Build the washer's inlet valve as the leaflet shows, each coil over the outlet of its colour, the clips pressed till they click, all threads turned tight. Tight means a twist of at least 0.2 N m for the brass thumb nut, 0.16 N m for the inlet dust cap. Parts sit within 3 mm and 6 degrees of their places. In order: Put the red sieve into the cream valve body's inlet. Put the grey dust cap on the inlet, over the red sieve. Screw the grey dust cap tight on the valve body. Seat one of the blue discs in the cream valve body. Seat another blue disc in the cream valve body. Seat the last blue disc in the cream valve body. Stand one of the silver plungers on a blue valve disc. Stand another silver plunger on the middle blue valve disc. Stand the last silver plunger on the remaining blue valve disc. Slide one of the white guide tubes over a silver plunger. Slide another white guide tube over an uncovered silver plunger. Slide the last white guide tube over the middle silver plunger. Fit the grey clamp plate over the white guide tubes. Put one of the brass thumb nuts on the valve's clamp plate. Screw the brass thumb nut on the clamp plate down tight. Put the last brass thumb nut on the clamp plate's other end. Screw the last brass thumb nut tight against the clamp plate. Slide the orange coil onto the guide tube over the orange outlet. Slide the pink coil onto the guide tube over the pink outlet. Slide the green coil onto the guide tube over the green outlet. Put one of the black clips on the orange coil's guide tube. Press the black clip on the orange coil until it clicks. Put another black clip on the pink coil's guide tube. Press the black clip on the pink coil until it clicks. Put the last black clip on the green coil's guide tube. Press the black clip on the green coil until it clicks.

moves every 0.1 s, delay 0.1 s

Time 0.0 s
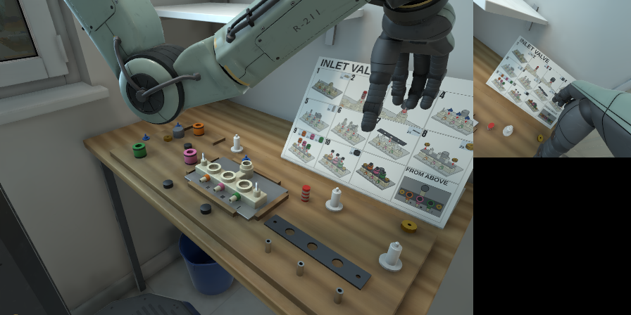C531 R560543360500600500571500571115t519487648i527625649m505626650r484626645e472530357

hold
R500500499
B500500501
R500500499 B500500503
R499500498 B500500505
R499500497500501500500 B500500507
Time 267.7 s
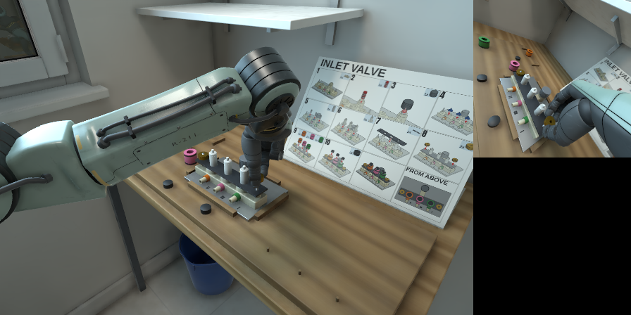C531 R509584374498600502520499598017t519537649i531574650m508573650r487551568e430539312

R500505500
R500506500
R500506500
R500506500
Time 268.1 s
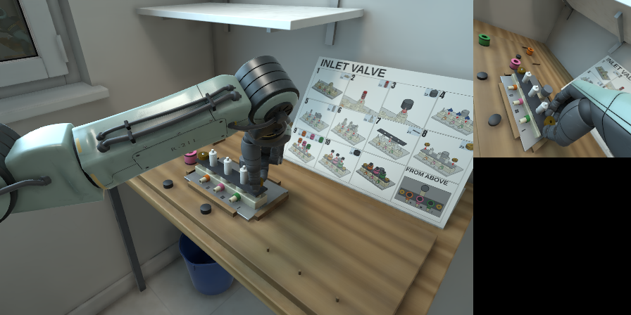C531 R509587374498600502520499598017t519537649i531574650m508573650r487551568e430539312

hold
hold
hold
R500500500500515500500t500509497i500494498
R499500500500530500500t500511497m499495498
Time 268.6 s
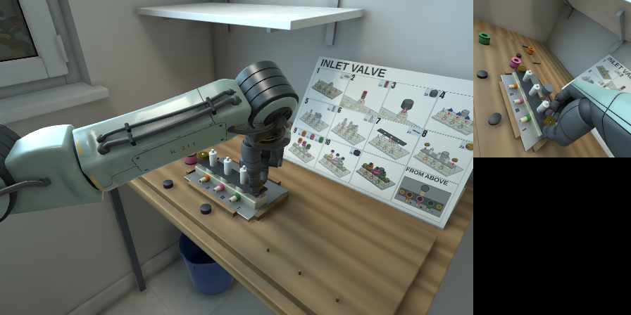C531 R509587374498600502529499596017t519537649i531574650m508573649r487551568e427540311

R499500500500533500500i499494498
R499500500500531500500
R500500500500529499500
R500500500500528499500
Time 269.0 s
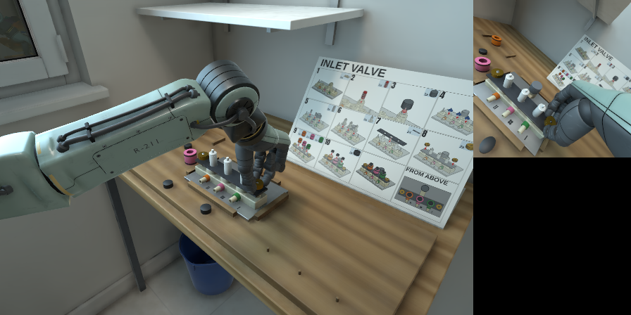C531 R509587374498600503570499571016t518538648i531573650m507574649r487551568e417541308

R500500499500527499500
R500500499500526499500
R500500500500527500500
R500500500500528500500
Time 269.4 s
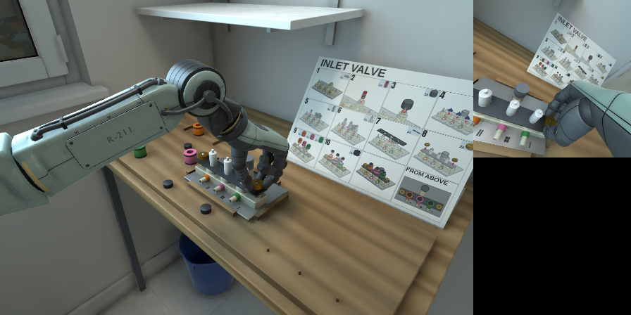C531 R509587374500600503593499536016t519538648i531573650m507574649r487551568e413542308

R500500500500528500500
R500500500500529500500
R500500499499530500500
R500500499499524500500
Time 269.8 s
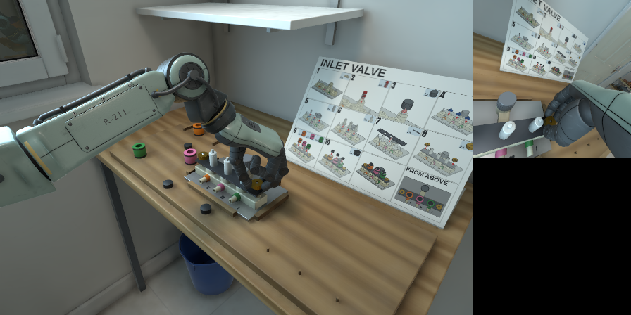C531 R509587374501600503600499498016t519538649i531573650m507573649r487551568e416541312

R500499499499512500500
R500499499
hold
hold
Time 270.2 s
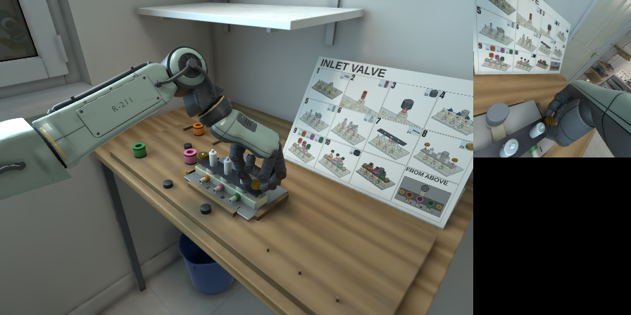C531 R509587374502600502598498481016t519538649i531573650m507573649r487551568e417541314

R500499499499500500500t500506498i499497499m500497499
R500498499498498500500t500501500i500499500m500499500
R500498499498486500500t500499500i500501500m500501500
R500499499499473500500
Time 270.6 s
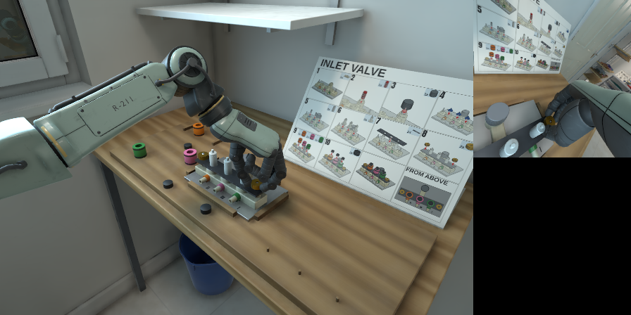C531 R509587374502600499599498490018t520537649i531574650m507574650r487551568e416541313

R500499499500469500500t500499500i500501500m500502500
R500499500501470500500i500501500m500502500
R500499500501471500500t499497500i500502500m500503500
R500500500501472500500
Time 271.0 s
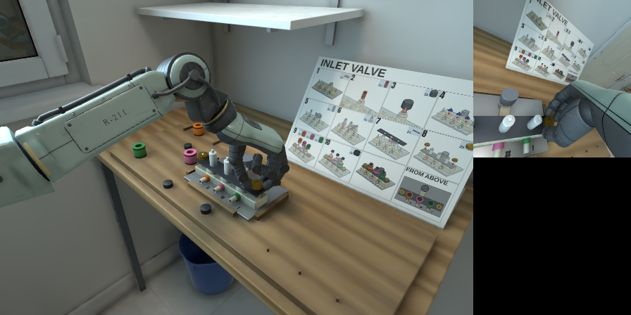C531 R509587374502600500596499529021t520536649i531576650m507576650r487551568e413542308

R500500500501472500500m500501500
R500499500501473500500t500500499i500501500r500499503
R501499500501473500500t500501500r500498505
R501499500501472500500m501501500r500499506
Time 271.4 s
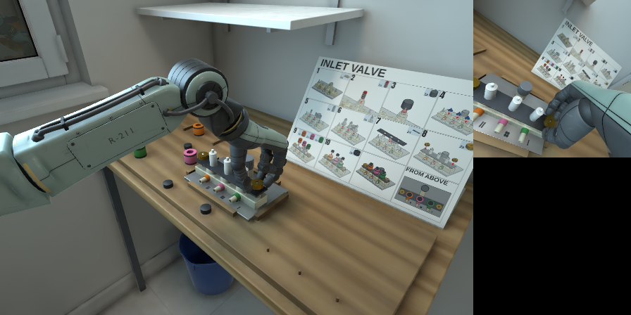C531 R509587374501600501575499566024t519534648i531578650m507577650r487551569e415542308

R501500500500471500500i499498500m501500500r500498509
R501500500500470500500t500504500i499494500m501496500
R500500500501468501500t500506500
R500499500501473501500i500495500m500495500
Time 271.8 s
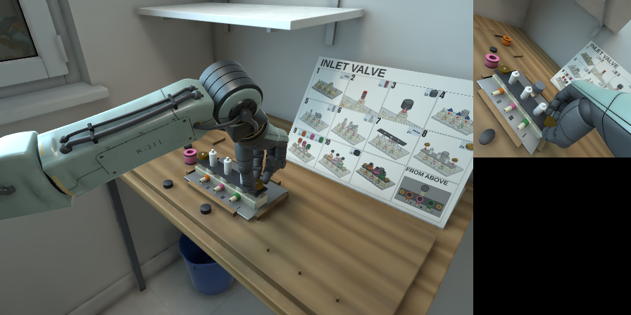C531 R509587374501600502531498595019t519536649i531574651m509575650r487548579e425540310

R500499500500487500500t500503499i500497499m500499500
Rt501508497i499495498m499498498r500500498
Rt501513496i499493497m499496497r500500496
R500499500500507501500t501513496
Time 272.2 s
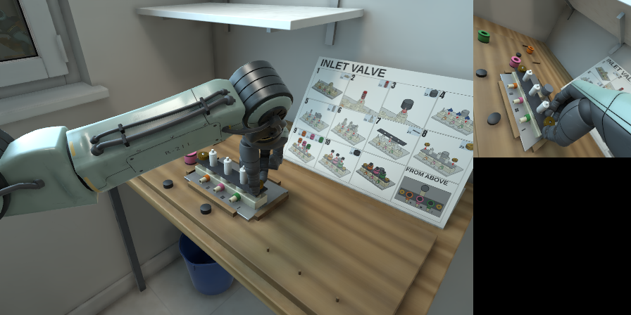C531 R509587374501600502520498598018t520537649i531573650m508574649r487548578e428540311

R500499500500521501500i499493498m500495499r500500496
R500499500500531500500r500500497
R500499500500531499500r500500497
R500499500500529499500t501512497m500495498r500501497
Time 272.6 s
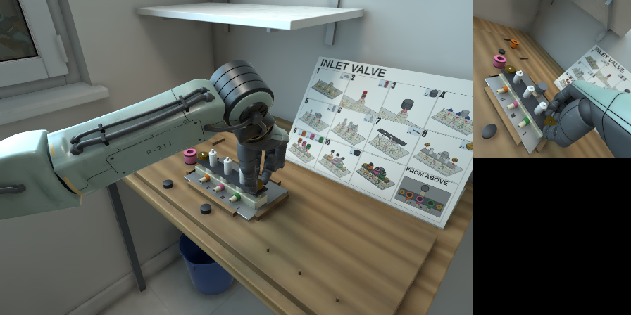C531 R509587374500600501552499586017t520538648i531573650m508574650r487548573e419541309

R500499500500529499500
R500499500500528499500r500501497
R500499500500527500500
R500499500500526500500r500501498
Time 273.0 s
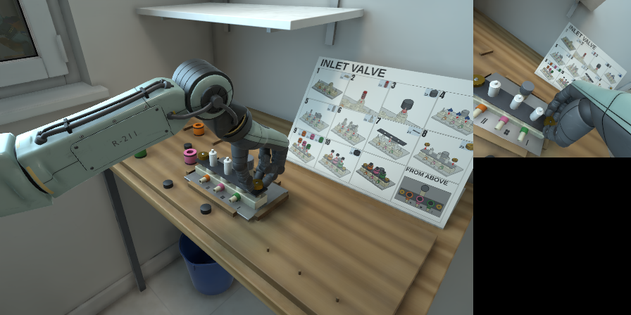C531 R509587374501600501583498555017t519537648i531573650m508574649r487550570e413542307

R500499500500527500500
R500499499500528500500r500502499
R500499499499528500500
R500499500499530500500
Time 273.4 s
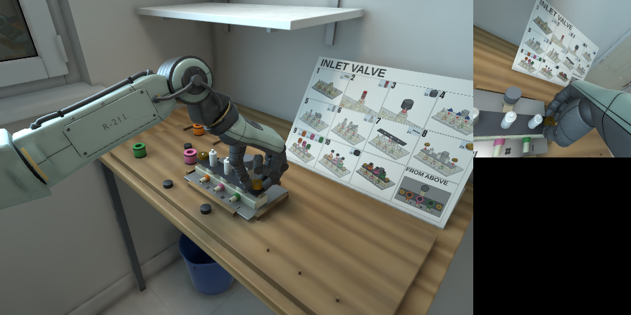C531 R509587374502600501599498516017t520538648i531573650m508574649r487551568e414542310

R500499500500530500500t500510497i499494498m500496498
R500499499500519500500t500504499i500498499m500499499
R500499499499505500500t500499500i500501500m500501500
R499499499499489500500
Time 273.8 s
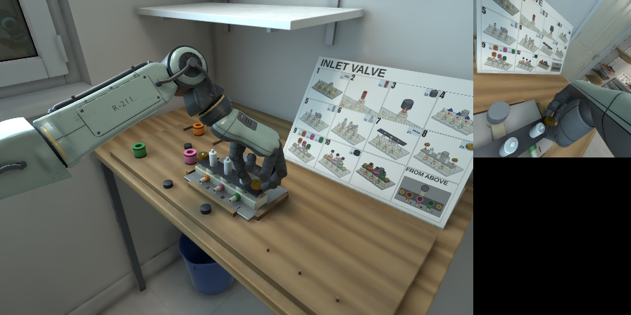C531 R509587374502600500598498482019t519536649i532574650m508575649r487552568e417541314

R499500499500475500500i500501500m500501500
R500500499501469500500t500499500i500501500m500501500
R500500499500470500500t500497500i500502500m500503500
R500500500500471500500t500498500
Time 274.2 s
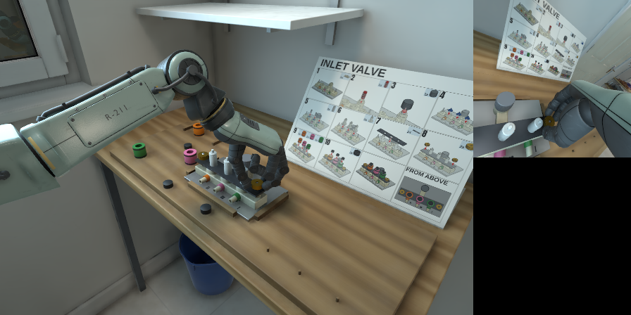C531 R509587374502600500598498518021t520535649i532576650m508576649r487552568e414542309

R500500500501472500500i500502500r500499501
R500499500501473500500r500498505
R500499500501473500500i499501500r500497508
R500500500501473500500r500498508
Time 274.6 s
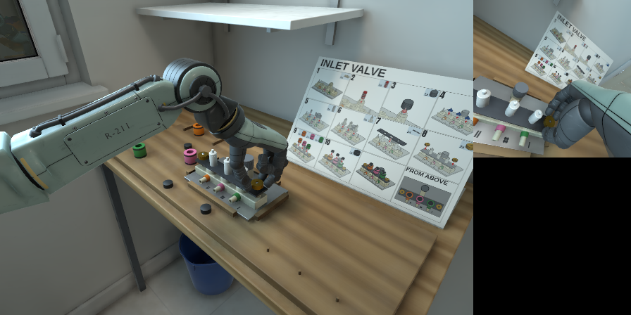C531 R509587374502600501579498562025t519534649i531578650m508578649r487549573e414542308

R500500500500472500500r500499506
R500500500500471500500t500501500i500498499r500500504
R501500500501470501500t500504500i500495499m500497500
R501500499500468501500t500505500i500495500m500496500
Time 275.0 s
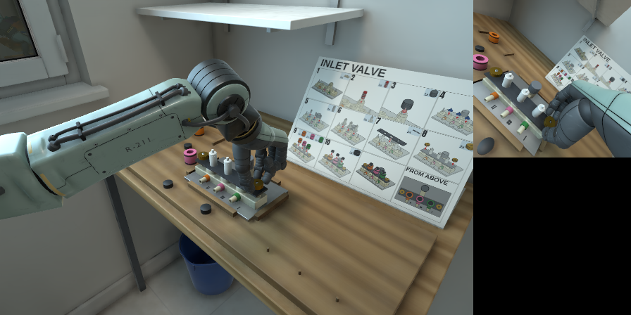C531 R509587374501600502544498590022t520535649i531576650m508577649r487548579e421541310

R501499499500473501500t500504500m500496500
R500500500500486501500t500501500i500501500m500501500
Rt500506498i499498499m500499499r500500499
Rt500511497i499496498m500497498r500500496
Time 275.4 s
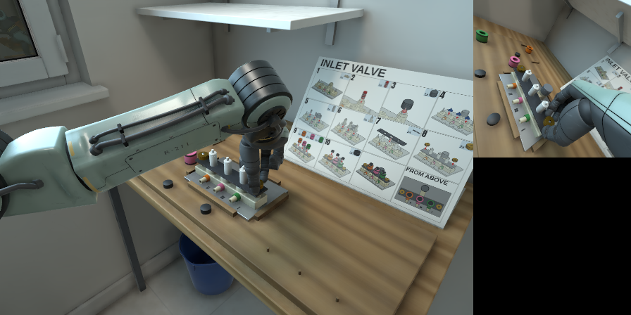C531 R509587374501600502520498598020t520536649i531575650m508576650r487549580e428539311

R500500500500506500500t500512496i499494498m500495498
R500500500500520500500t500511497r500500496
R500499501500530500500t500511497m499494499r500500497
R500499501500531500500m499494498r500500497
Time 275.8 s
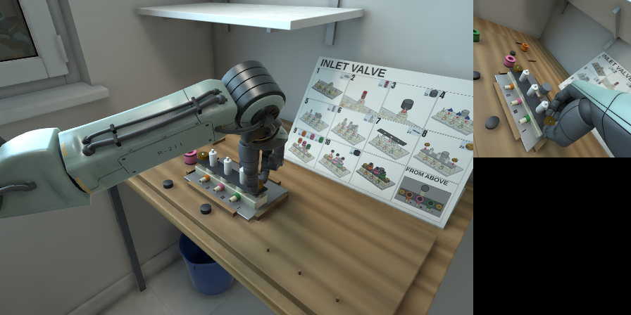C531 R509587374500600501545499589017t520538648i530574649m508575649r487549574e421541310

R500499500500529499500r500501497
R500500500500529499500
R500500500500528499500r500501497
R500499500500527499500
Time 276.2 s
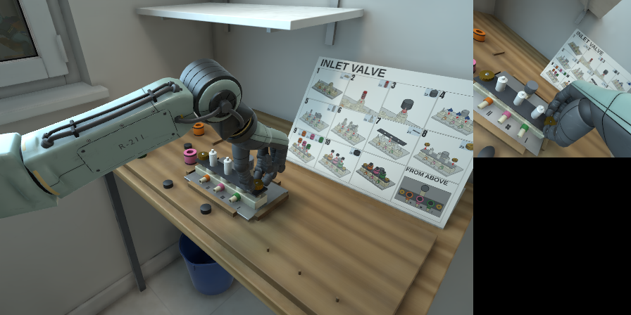C531 R509587374501600501576499565017t519538648i530573649m508575649r487550571e414542308

R500499500500527500500r500501497
R500500499500527500500
R500500499500527500500
R500499499500528500500
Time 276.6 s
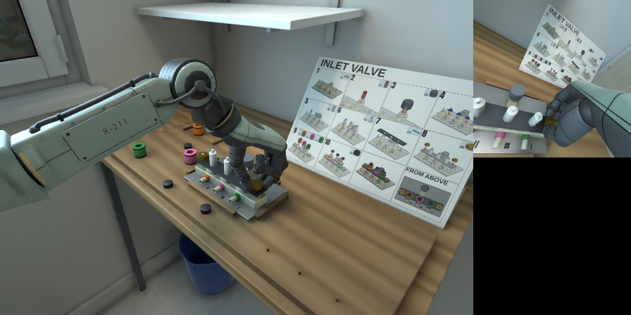C531 R509587374502600501597498523017t520538648i530574649m508575649r487551568e413542309

R500499500500530500500
R500500500499531500500t501509498m500495499r500501499
R500499499499521500500t500504499i500498499m500498499r500501500
R500499499500506500500t500500499i500501500m500501500r500499500
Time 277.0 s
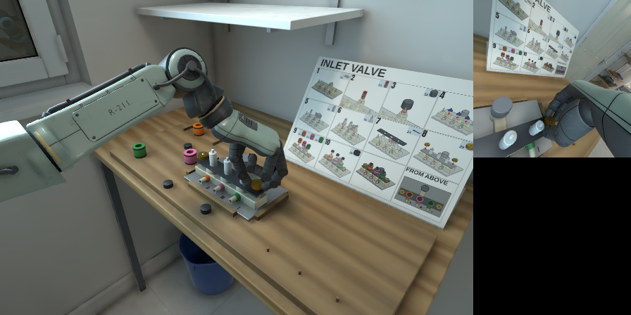C531 R509587374502600500599498484017t520538648i530574649m508575650r487551567e417541314

R500500499500489500500t500499500r500499501
R500500499500476500500i500501500m500501500
R500499499500470500500i500501500m500501500
R500500499500470500500t500500499i500501500
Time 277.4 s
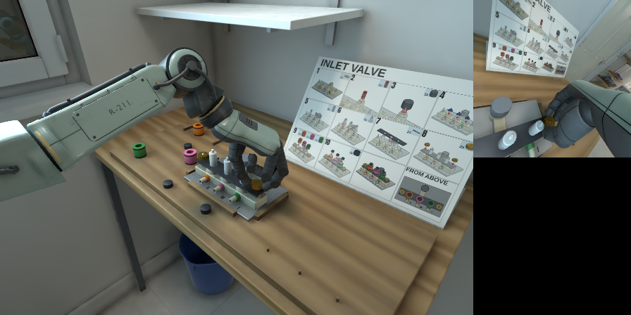C531 R509587374502600500600498505021t520536649i531576649m508576649r487550568e414542310

R500500500500471500500m500501500
R500500500501472500500t500499500
R500499500501473500500
R500499500501473500500r500499503
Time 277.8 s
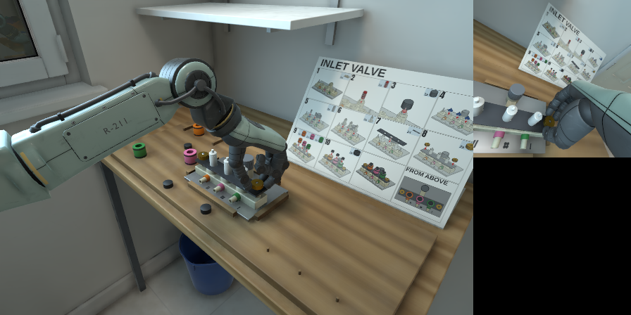C531 R509587374502600500586498552022t520535648i531576649m508577649r487550568e413542307

R500500500501472500500t500499500i500501500m500501500r500499506
R500500500501472500500r500499507
R501500500500472500500r500499508
R501500500500470500500t500503500i500497500m500496500r500499506
